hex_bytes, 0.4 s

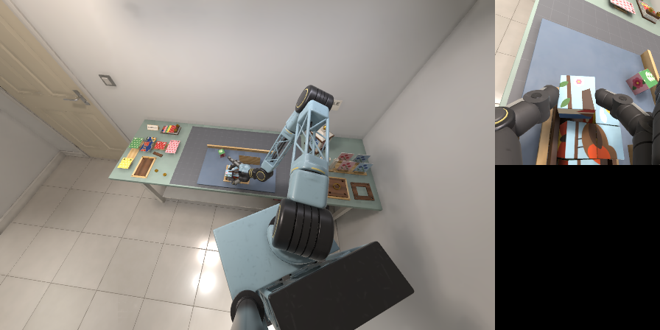R -116 1048 607, -78 54 31, 12 -36 93, 39, tips 0 -33 176, 30 103 173, 0 30 178, -30 95 176. Base. Head -22 57. Camera 1151, 0 84 54, 100 0 0

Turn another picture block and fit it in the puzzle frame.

7B87DE82C7F98097F6D6D800800800800800800800800800800800800800800800800800
